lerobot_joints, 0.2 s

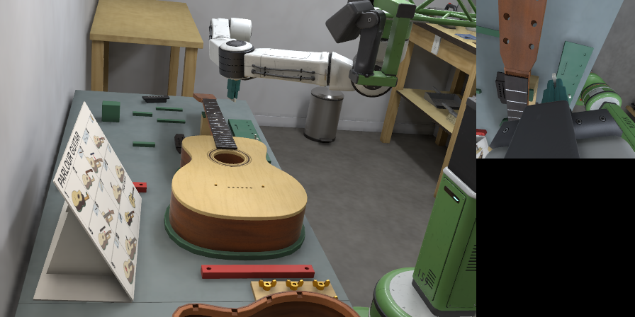R joints 20 83 85 77 -82 -93 -30, 598 -487 996, 0 0 -100, -92 -39 0, 5. Torso joints 446. Base. Camera 969 1390 1624, -20 -89 -41, -98 16 12
{"j1.pos": 20.4, "j2.pos": 83.4, "j3.pos": 85.2, "j4.pos": 76.6, "j5.pos": -82.5, "j6.pos": -93.1, "j7.pos": -29.5, "grip.pos": 5, "t1.pos": 445.8, "forward.pos": 0.0, "left.pos": 0.0, "turn_left.pos": 0.0}

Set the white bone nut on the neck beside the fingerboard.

{"j1.pos": 20.0, "j2.pos": 83.9, "j3.pos": 83.0, "j4.pos": 73.7, "j5.pos": -82.2, "j6.pos": -94.9, "j7.pos": -43.9, "grip.pos": 0, "t1.pos": 445.7, "forward.pos": 0.0, "left.pos": 0.0, "turn_left.pos": 0.0}
